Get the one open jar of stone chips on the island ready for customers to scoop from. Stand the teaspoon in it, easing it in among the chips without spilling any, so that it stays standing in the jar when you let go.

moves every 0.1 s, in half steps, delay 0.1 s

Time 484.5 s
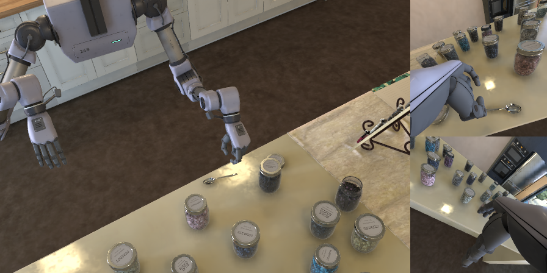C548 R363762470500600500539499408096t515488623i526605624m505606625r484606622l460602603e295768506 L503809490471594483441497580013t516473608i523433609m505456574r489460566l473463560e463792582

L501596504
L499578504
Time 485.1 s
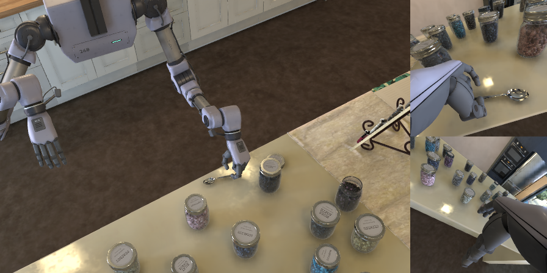C548 R363762470500600500539500408096t515488623i526605624m505606625r484606622l460602603e295768506 L503830491469594483440495580013t516473608i523433609m505456574r489460566l473463560e459795587

hold
L499502502t500499500
L499506502t500496499i500503499m500500499r500500499l500500499
L499510502t500498500i500501500m500501500r500501500
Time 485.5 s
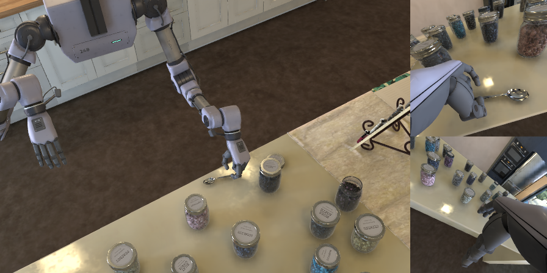C548 R363762470500600500539500408096t515488623i526605624m505606625r484606622l460602603e295768506 L503830491470594483440495580013t516473608i523433609m505456574r489460566l473463560e459795587

L499512502t500498500i500502500r500500499
L499512502t501495498i500505498m500500498r500500498l500500498
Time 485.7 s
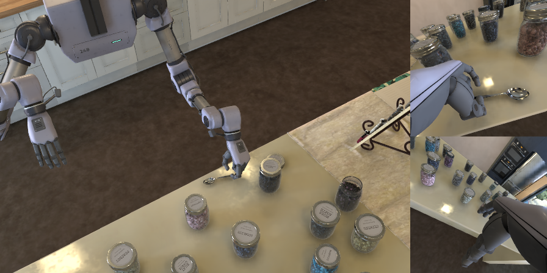C548 R363762470500600500539500408096t515488623i526605624m505606625r484606622l460602603e295768506 L503831492470594483440495580010t516471608i523435609m505456574r489460566l473463559e459795587

L499512502t501490496i499510495m500500497r500500497l500500497
L499510502t500501501i500500501m500499500r500500501l500500501
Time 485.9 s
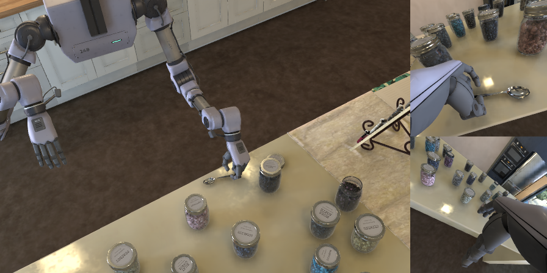C548 R363762470500600500539500408096t515488623i526605624m505606625r484606622l460602603e295768506 L503833492470594484440495580008t516470608i522436609m505457574r489460565l473463559e459795588

L499510502500502500500m500500502
L499512502
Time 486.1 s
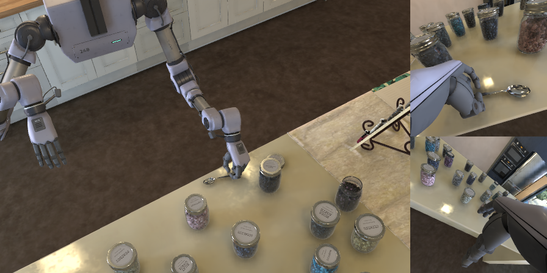C548 R363762470500600500539500408096t515488623i526605624m505606625r484606622l460602603e295768506 L503834492470594484440495580000t516464606i522442606m505457572r489460564l473463557e459795588

L500512500
L500512500
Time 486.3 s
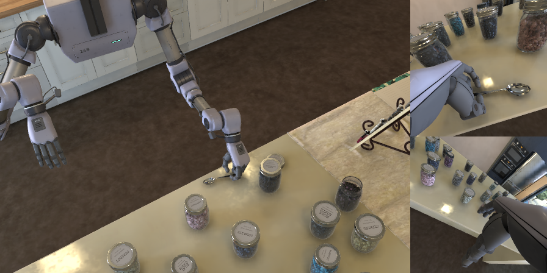C548 R363762470500600500539500408096t515488623i526605624m505606625r484606622l460602603e295768506 L503835492469594484441495580008t516470609i522437610m505457574r489460566l473463560e459795588

L500512500
L500512500
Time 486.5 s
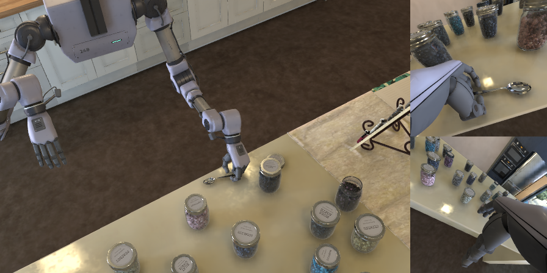C548 R363762470500600500539500408096t515488623i526605624m505606625r484606622l460602603e295768506 L503836492469594484441494580009t516471609i522436610m505457574r489460566l473463560e459795588

L498512499
L500500500
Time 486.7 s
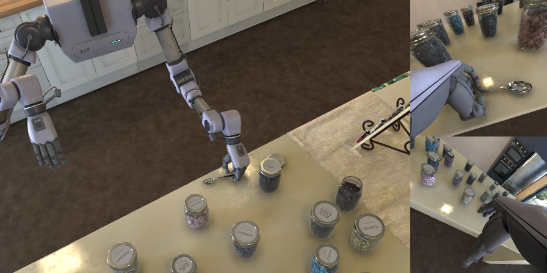C548 R363762470500600500539500408096t515488623i526605624m505606625r484606622l460602603e295768506 L503837492469594484441495580010t516471608i522436610m505457574r489460566l473463560e459795588

L499498502
Lt499500500
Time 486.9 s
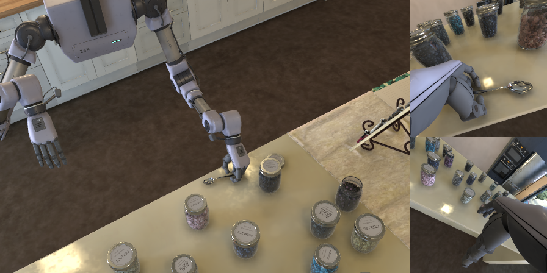C548 R363762470500600500539499408096t515488623i526605624m505606625r484606622l460602603e295768506 L503837492469594484441495580009t516471608i522436610m505457574r489460566l473463560e458795588

hold
hold
hold
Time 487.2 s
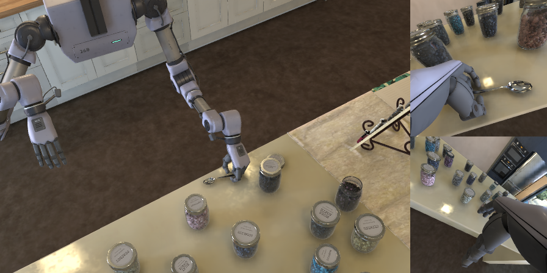C548 R363762470500600500539500408096t515488623i526605624m505606625r484606622l460602603e295768506 L503837492469594484441495580010t515471608i522436610m505457574r489460566l473463560e459795588

Lt500497500i500503500
Lt500495500i499505500
hold
Lt500497500i499505500
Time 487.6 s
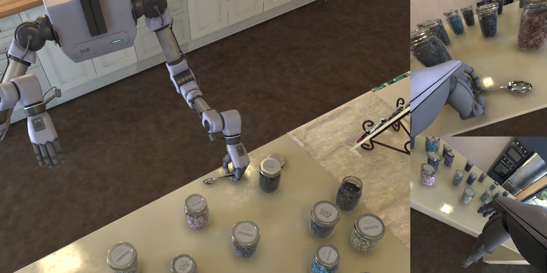C548 R363762470500600500539499408096t515488623i526605624m505606625r484606622l460602603e295768506 L503837492469594484441495580006t515469608i522439610m505457574r489460566l473463560e459795588

Lt500498500i499505500
Lt500498500i499505500
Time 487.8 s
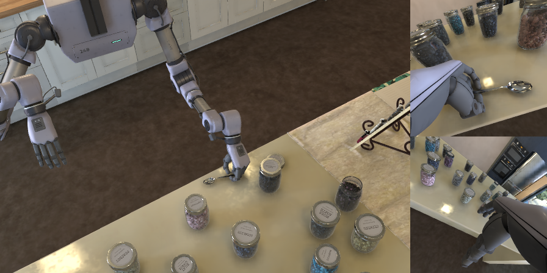C548 R363762470500600500539499408096t515488623i526605624m505606625r484606622l460602603e295768506 L503837492469594484441495580002t515466608i522441610m505457574r489460566l473463560e459795588

Lt500497500i499505499
Lt500497500i499505499
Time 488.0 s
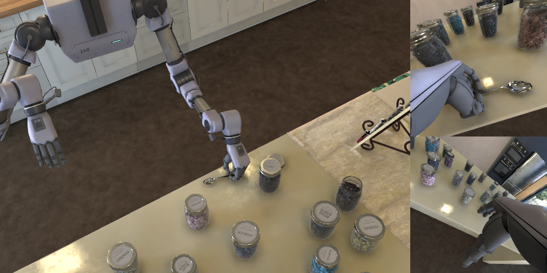C548 R363762470500600500539500408096t515488623i526605624m505606625r484606622l460602603e295768506 L503837492469594484441495580000t515465608i522445610m505457574r489460566l473463560e459795588

Lt500496500
L498502499t501499499i500502499
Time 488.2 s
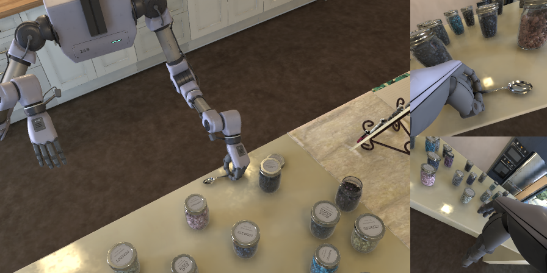C548 R363762470500600500539500408096t515488623i526605624m505606625r484606622l460602603e295768506 L503837492469594484441495580000t515464608i521447610m505457574r489460566l473463560e459795588

Lt501496498i500503498m500500497r500500498l500500498
Lr500500497
Lt501495498i500504498m500500497l500500497
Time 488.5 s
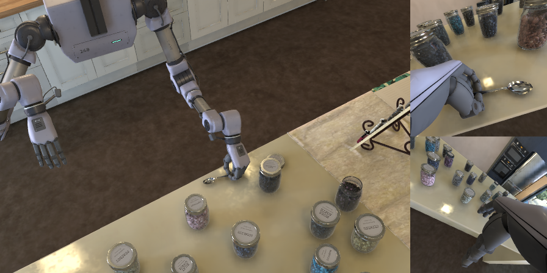C548 R363762470500600500539499408096t515488623i526605624m505606625r484606622l460602603e295768506 L503837492470594484441495580000t515464608i521448610m505457574r489460566l473463559e458795588

Lm500500497r500500497
hold
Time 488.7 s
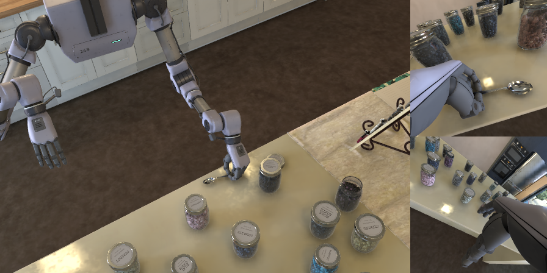C548 R363762470500600500539500408096t515488623i526605624m505606625r484606622l460602603e295768506 L503837492470594484441495580000t515464608i521448609m505457571r489460563l473463557e458795588

Lm500500497r500499498l500499498
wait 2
L500492500
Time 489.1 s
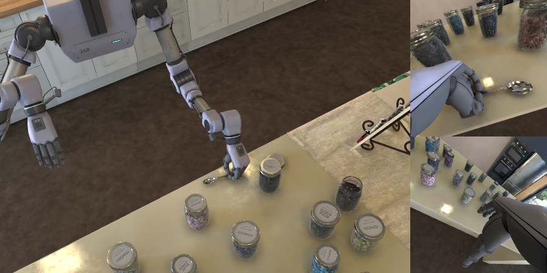C548 R363762470500600500539500408096t515488623i526605624m505606625r484606622l460602603e295768506 L503837492470594484441495580000t515464608i521448609m505456568r489459561l473462555e458795588

L498480499
L500462500497502495500
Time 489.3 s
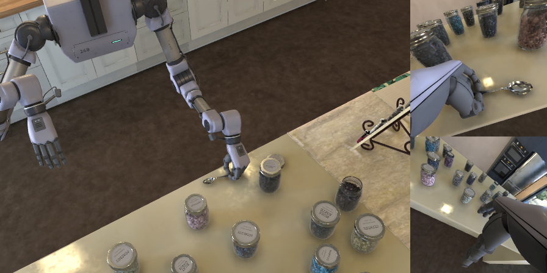C548 R363762470500600500539500408096t515488623i526605624m505606625r484606622l460602603e295768506 L503837492469594484441494580000t515464608i521448610m505456568r489459561l473462555e459795588

L500452500495506490500m500499499r500499498l500499499
L498444501493510483500t501497498i500503498
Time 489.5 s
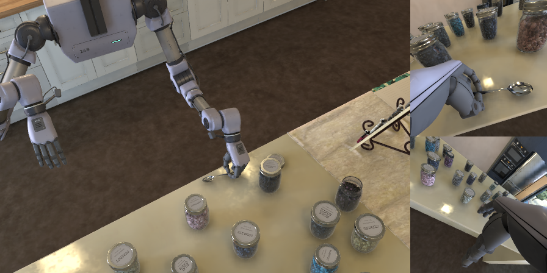C548 R363762470500600500539500408096t515488623i526605624m505606625r484606622l460602603e295768506 L503833492471594483441496581000t515464608i521448610m505457568r489459561l473462555e459795588

L496440501490512478500
L494444498489514474500
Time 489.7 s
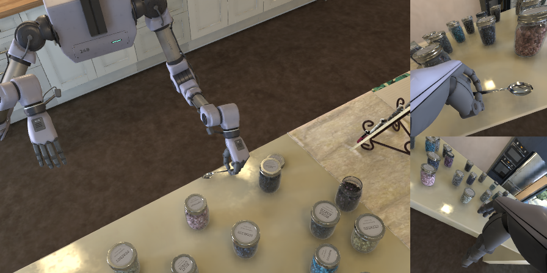C548 R363762470500600500539500408096t515488623i526605624m505606625r484606622l460602603e295768506 L503827492476595482444501583000t515464608i521448610m505456567r488458559l473461554e458795589

L496448493488518471500i500503499
L497452482487518469500
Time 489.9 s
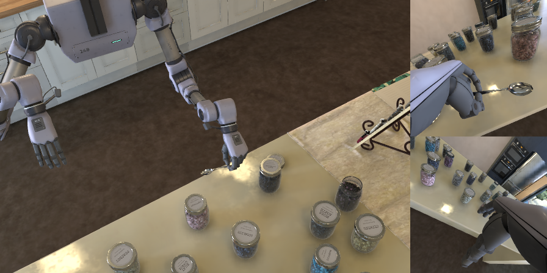C548 R363762470500600500539500408096t515488623i526605624m505606625r484606622l460602603e295768506 L502821492483596479448510585000t515464608i521448609m505456567r488458559l472461554e457796590

L499458475487518469500
L497462468487518469500
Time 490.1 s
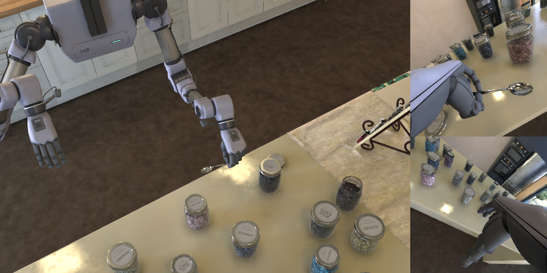C548 R363762470500600500539500408096t515488623i526605624m505606625r484606622l460602603e295768506 L503816490493597475456519588000t515464608i521448610m505456567r488458559l472461554e455796590

L497462461487518467500
L497464461487518469500t501496499i500504498
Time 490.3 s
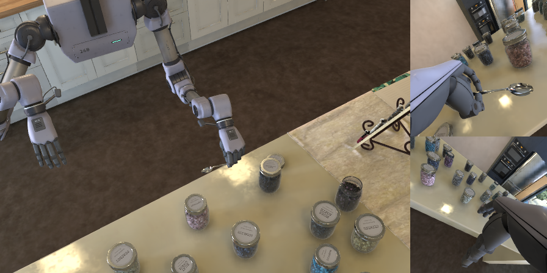C548 R363762470500600500539500408096t515488623i526605624m505606625r484606622l460602603e295768506 L503812487502596471464528589000t515464608i521448610m505456567r488458559l472461554e453796589

L499466462487518469500t501495498m500500499l500500499
L500468465487518469500r500500499
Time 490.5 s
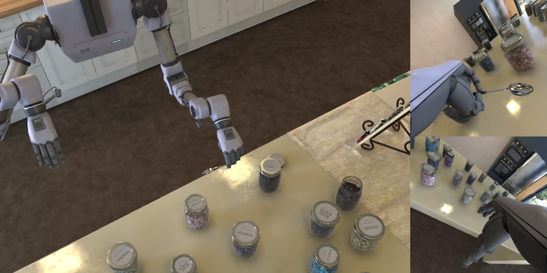C548 R363762470500600500539500408096t515488623i526605624m505606625r484606622l460602603e295768506 L503808483511593466474536590000t515464608i521448610m505456567r488458559l472461554e451796586

L499466464487518469500t501494497i500505497
L499466464487518469500m500500498l500500499
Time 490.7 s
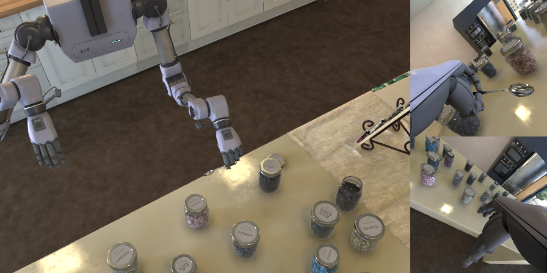C548 R363762470500600500539500408096t515488623i526605624m505606625r484606622l460602603e295768506 L503805479519590461484542589000t515464608i521448610m505455566r488458559l472461553e450796584

L499466464487516469500t502495498m500500499
L499466462487518469500
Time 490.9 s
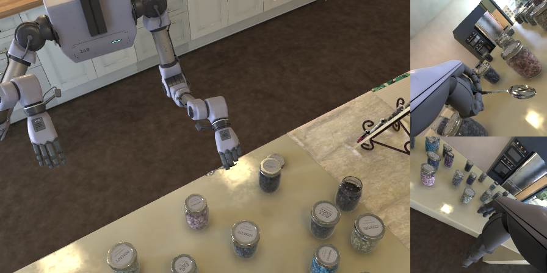C548 R363762470500600500539500408096t515488623i526605624m505606625r484606622l460602603e295768506 L503801475527585455495548588000t515464608i521448610m505455566r488458558l472461553e449796582

L499466462487518469500m500500501r500500501l500500501
L501466463487518469500
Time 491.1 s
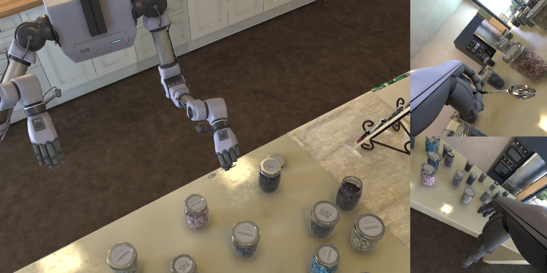C548 R363762470500600500539500408096t515488623i526605624m505606625r484606622l460602603e295768506 L503797471533580450506552585000t515464608i521448610m505455565r488458558l472461552e449795580

L500466465487518469500
L500466465487518469500
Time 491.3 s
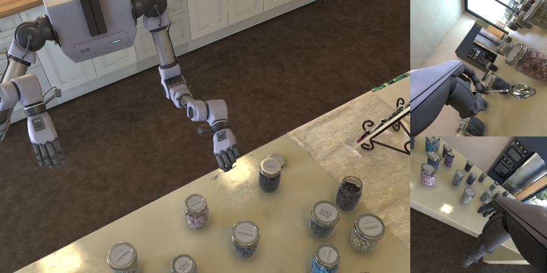C548 R363762470500600500539499408096t515488623i526605624m505606625r484606622l460602603e295768506 L503793467539573444517554582000t515464608i521448610m505456566r488458559l472461553e450794578

L501466463487518469500
L501468463487518469500
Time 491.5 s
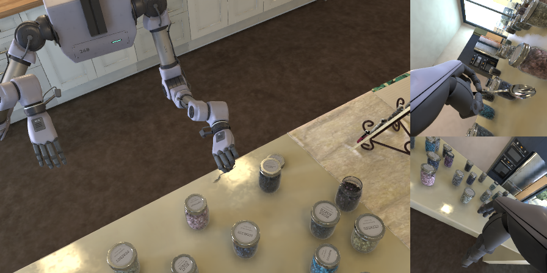C548 R363762470500600500539500408096t515488623i526605624m505606625r484606622l460602603e295768506 L504790463543566438529555578000t515464608i521448610m505455566r488458559l472461553e451794576

L500468465487518469500
L502468465487518469500m500501501
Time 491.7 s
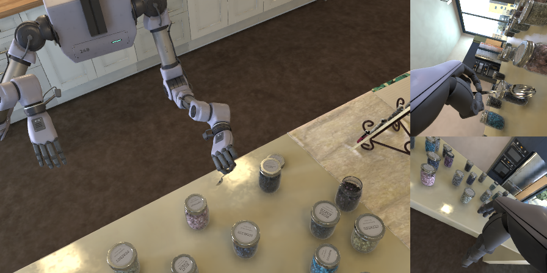C548 R363762470500600500539499408096t515488623i526605624m505606625r484606622l460602603e295768506 L504786458546557432540555573000t515464608i521448610m505455566r488458559l472461554e453792574

L503466463487518469500
L503468463489520469500
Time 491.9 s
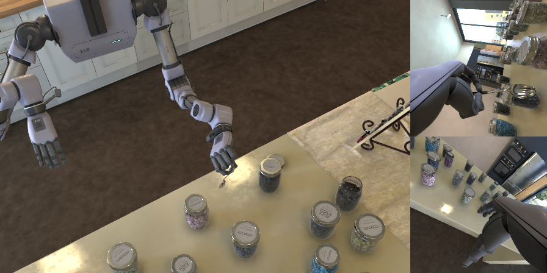C548 R363762470500600500539500408096t515488623i526605624m505606625r484606622l460602603e295768506 L504782455547549426551553568000t515464608i521448610m505456566r488458559l472461554e455791573

L503468463489520469500
L502470465489518469500
